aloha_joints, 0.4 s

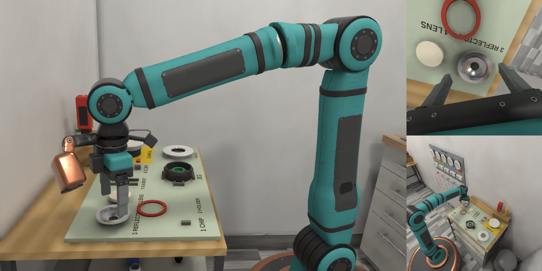R joints -26 1 108 -1 71 -21, 596 254 68, 0 -1 -100, -73 68 -1, 91. Camera 309 818 418, 16 -94 -30, -98 -18 6
[-0.447, 0.022, 1.886, -0.011, 1.236, -0.367, 0.83]

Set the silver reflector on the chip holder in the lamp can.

[-0.448, 0.030, 1.896, -0.007, 1.216, -0.367, 0.83]
